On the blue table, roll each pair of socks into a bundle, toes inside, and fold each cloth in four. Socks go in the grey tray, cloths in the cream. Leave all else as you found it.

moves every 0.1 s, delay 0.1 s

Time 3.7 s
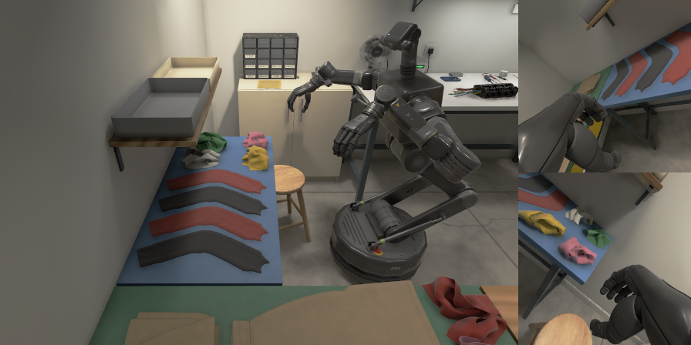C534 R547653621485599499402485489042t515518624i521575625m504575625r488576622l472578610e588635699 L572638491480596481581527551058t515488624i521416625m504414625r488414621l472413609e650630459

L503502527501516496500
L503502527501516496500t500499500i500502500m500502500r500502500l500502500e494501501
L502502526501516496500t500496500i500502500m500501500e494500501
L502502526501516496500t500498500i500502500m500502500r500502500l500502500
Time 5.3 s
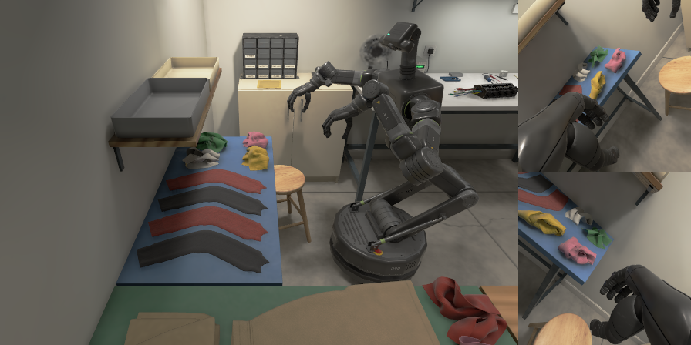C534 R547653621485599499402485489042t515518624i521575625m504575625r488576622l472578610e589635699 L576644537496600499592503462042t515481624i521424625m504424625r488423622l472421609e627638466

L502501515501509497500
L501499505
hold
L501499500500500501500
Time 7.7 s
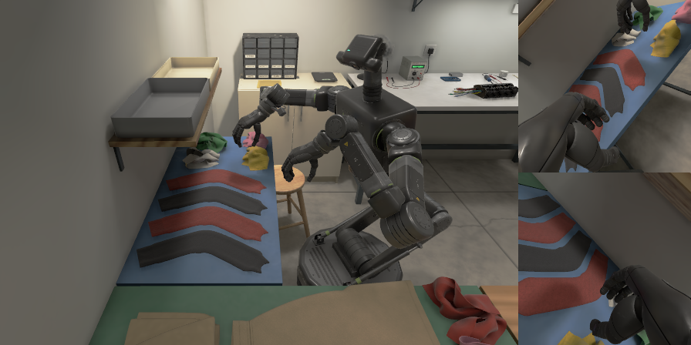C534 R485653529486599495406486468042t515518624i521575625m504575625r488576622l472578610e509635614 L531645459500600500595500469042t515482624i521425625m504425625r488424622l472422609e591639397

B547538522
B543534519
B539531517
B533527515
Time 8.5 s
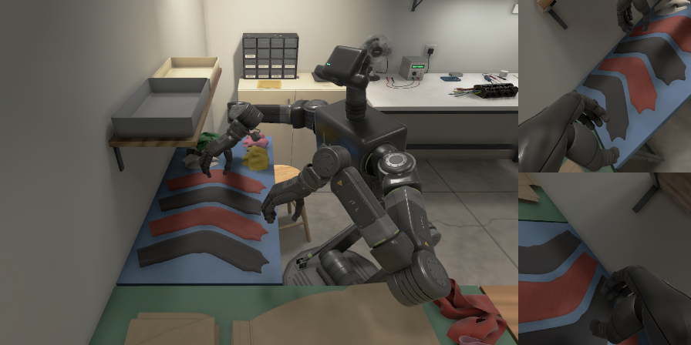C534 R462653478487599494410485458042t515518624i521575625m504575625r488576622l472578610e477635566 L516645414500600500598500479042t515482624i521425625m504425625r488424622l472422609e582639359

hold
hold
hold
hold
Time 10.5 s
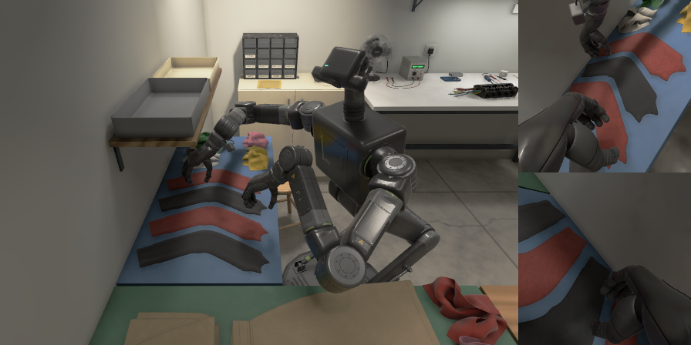C534 R443671494491599496409490461042t515518624i521575625m504575625r488576622l472578610e485640582 L502662450500600499592500460042t515482624i521425625m504425625r488424622l472422609e545651376

R476505517501501498500 L493510542500504501500
R476505516501500498500 L493510543500504501500
R477505516501500498500 L493510543501504501500
R477505517501501498500 L493510543501505501500
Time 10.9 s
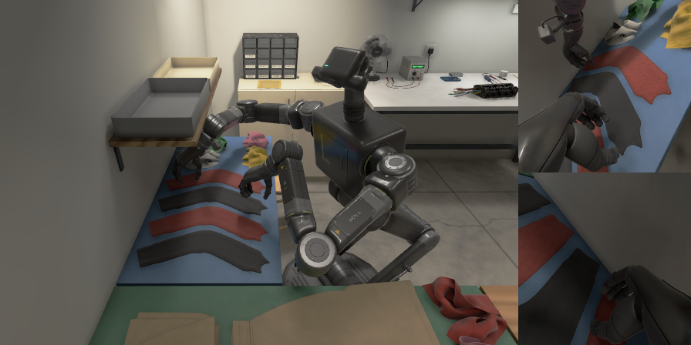C534 R431674502495600498408494461042t515518625i521575625m504575625r488576622l472578610e487640585 L497668471499600500589501454042t515482624i521425625m504425625r488424622l472422609e533654390

R477505516501501498500 L493510542501505501500
R478505515 L493511541501504501500
R487504509500500499500 L495510533
R497504503 L497510526
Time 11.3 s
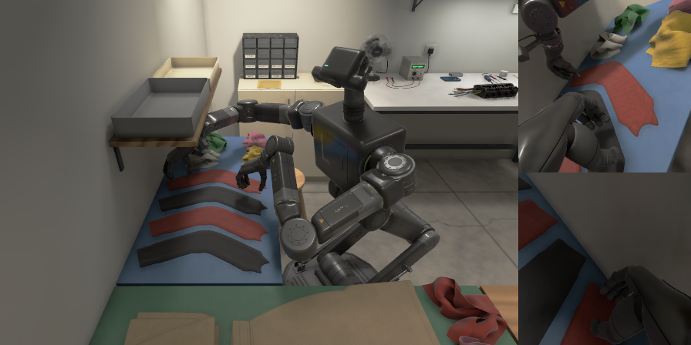C534 R421677509498600499407498462042t515518624i521575625m504575625r488576622l472578610e487640585 L494673490499600501585502448042t515482624i521425625m504425625r488424622l472422609e526656404

R502503499 L498509523e493500518
R502504499 L498509522e492493516
R501504500 L497509522e491487514
R501503500 L498509521e491486513
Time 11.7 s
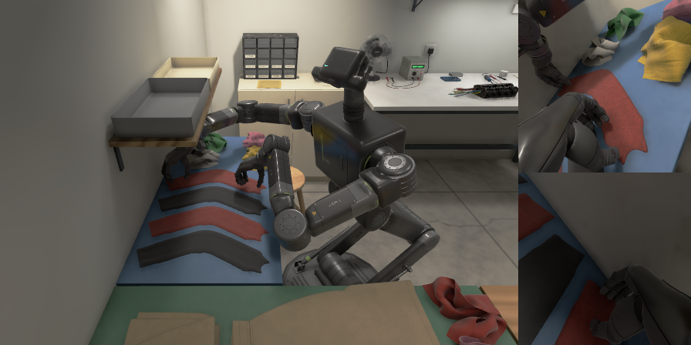C534 R420679510499600499407498462042t515518625i521575625m504575625r488576622l472578610e487641585 L492678501498600501585502448042t515482624i521425625m504425625r488424622l472422609e522656413

R501501499 L499505513e495491509
hold
hold
hold
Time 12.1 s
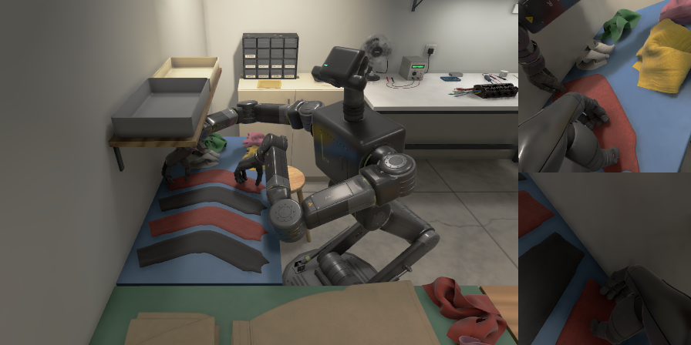C534 R420680510498600499407498462042t515518625i521575625m504575625r488576622l472578610e487641585 L491680507498600501585502448042t515482624i521425625m504425625r488424622l472422609e520652417

hold
hold
R502498499 L502499499
L502499498
hold
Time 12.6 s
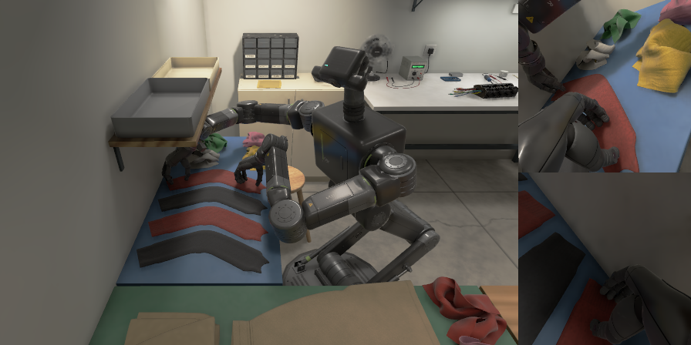C534 R420680510499600499407498462042t515518625i521575625m504575625r488576622l472578610e487641585 L491680507498600501585502448042t515482624i521425625m504425625r488424622l472422609e520652416

hold
hold
R501500499 L501501499e499497499
R501502499 L501502499e498494498
R501503500 L501503499e498492498
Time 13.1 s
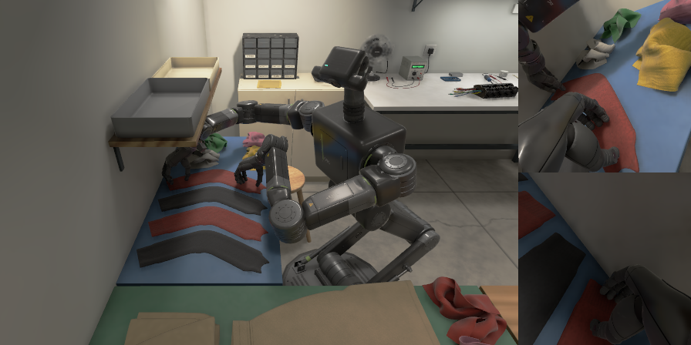C534 R420681510498600499407498462042t515518624i521575625m504575625r488576622l472578610e487641585 L491681506498600501585502448042t515482624i521425625m504425625r488424622l472422609e520652416

R501502500 L501503500e498492498
hold
hold
hold
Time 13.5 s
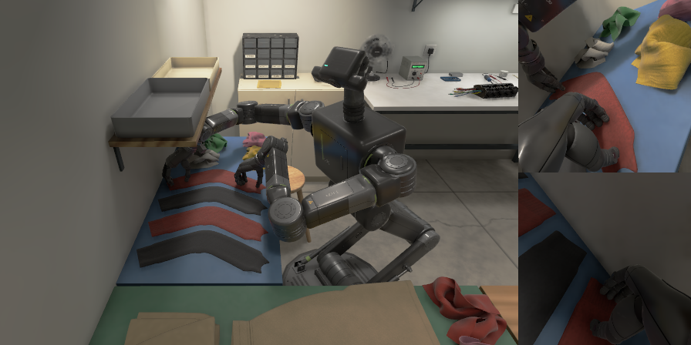C534 R420682510498600499407498462042t515518624i521575625m504575625r488576622l472578610e487641585 L491682506498600501585502448042t515482624i521425625m504425625r488424622l472422609e520649415

R502500499 L501499499e499496500
L501500499e498492499
R501500500 Le498490499
R501500500 L502501500
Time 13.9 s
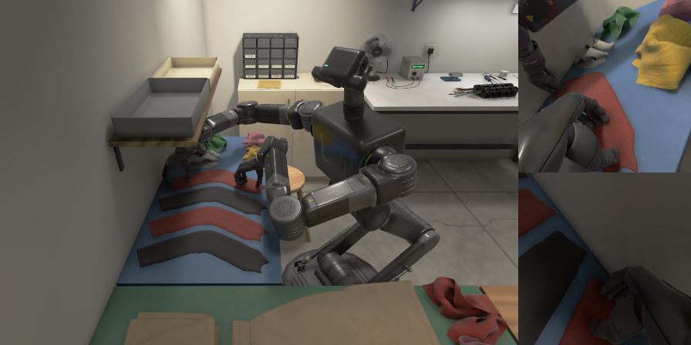C534 R420682510498600499407498462042t515518624i521575625m504575625r488576622l472578610e487642585 L491682506498600501585502448042t515482624i521425625m504425625r488424622l472422609e519647414

Le499495500
hold
hold
hold
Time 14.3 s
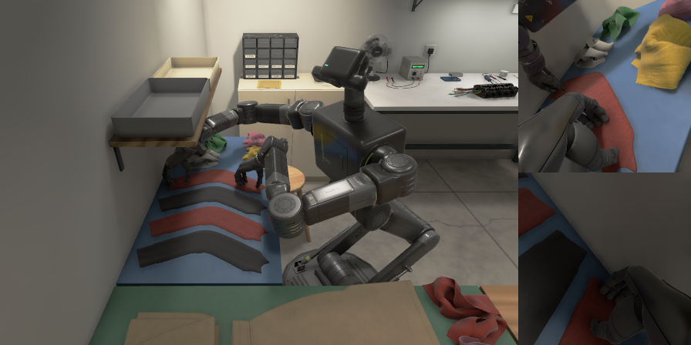C534 R420682510499600499407498462042t515518624i521575625m504575625r488576622l472578610e487641585 L491682506498600501585502448042t515482624i521425625m504425625r488424622l472422609e519644414

Lt500499500
R501500499
L501501499
R501501500
hold
Lt500501500
Rt500501500 Lt500501500
L501501500
hold
Rt500503500i500497500m500498500r500498500l500499500 Lt500498500i500502500m500503500r500503500l500503500
R502501500t500505500i500498500m500499500r500494500l500494500 L500501500t500496500m500501500r500507500l500507500
R503501500t501513498i500494499m500497499l500493500 L499501501t501488498i500507499m500503499
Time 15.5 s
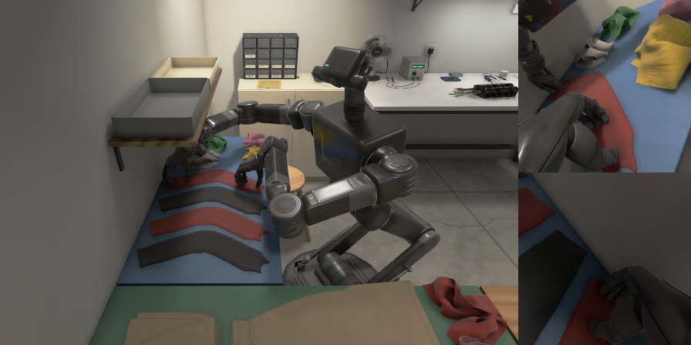C534 R420682510499600499407498462040t515519624i521574625m504574625r488575622l472578610e487642585 L491683506498600501585502448040t515481624i521426625m504426625r488425622l472424609e519645414

R504501501t502523495i500489498m500494499r500495500 L499501501t502477495i500511498m500505499
Rt503528491i500485497m500491498r500497500l500496500 L499501501t503472491i500515496m500508498r500503500l500503500
R503499501t502523492i500487497m500491498r500496500l500496500 L499500501t502478492i499513496m500508498r499504500l500504500
R504499501i500490498m500492499r500495500l500495500 L499499501t501487495i499510497m500508498r499505500l500505500
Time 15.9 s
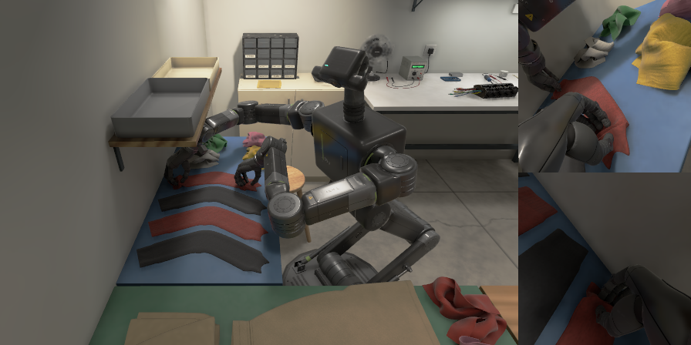C534 R421683510499600499407498462005t517544619i521561623m504567624r488568622l472570610e488642586 L490683507498600501585502448006t517457618i521439623m504433624r488432622l472430609e519645414

R504498501t500506499r500494500l500494500 L499499501t500494499i500507499r500505500l501505500
R504498500t500507498i499492498m500495500r500495500l500495500 L499499501t501494499i500508499m500504500r500504500l501504500
R504499500i499491498r500496500l500495500 L499499501t501492497i500510498m500504500r500504500l500504500
R503499500t501509497i499489497m500495499r500496500l500496500 L499499501t501490496i500511497m500504500r500504500l500504500
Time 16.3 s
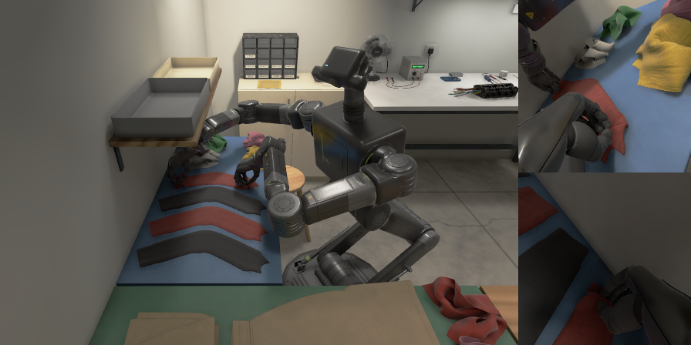C534 R422683510498600499407498462000t517547618i521561624m504561623r488562622l472564610e488641587 L489683508498600501585502448000t517454618i521441624m504439622r487437622l473436609e518645415

R503499501m500495499 L499499501t501489496m500504500r500504500l500504500
R503499501t501511495i500488496m500495499r500497500l501497500 L499499501t501488495i499512496m500503500r500504500l500503500
R504499501t501513494i500486495m500494498r500497500 L499499501t500487495i499513496m500504500r500503500l500503500
R504499500l500498500 L499499501t500487494i499514495m500504499r500503500l500503500
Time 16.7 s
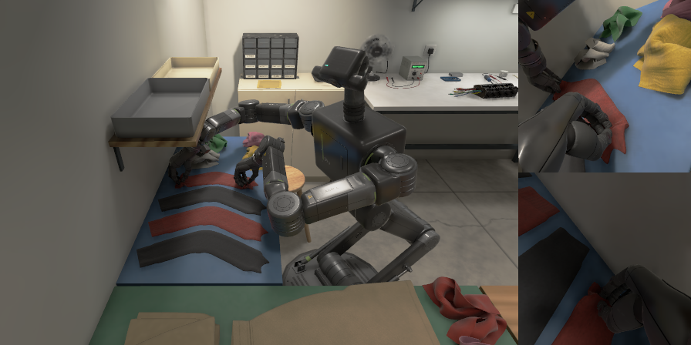C534 R423683511498600499407498462000t517547619i521560625m504558624r488558622l472560610e489641587 L488683508498600501585502448000t517454619i521441624m504443623r487442622l472440609e518645416

R504499500t501513494i499485495r500498500l500498500 L499499501t501486494i499515495
R503499500t501514494m501496499 L499500501t501485493m500504499r500503500l500503500
Rr500498500l500498500 Li499516494
Rt501515493i500484494m500495499 Lt501484493m500504499
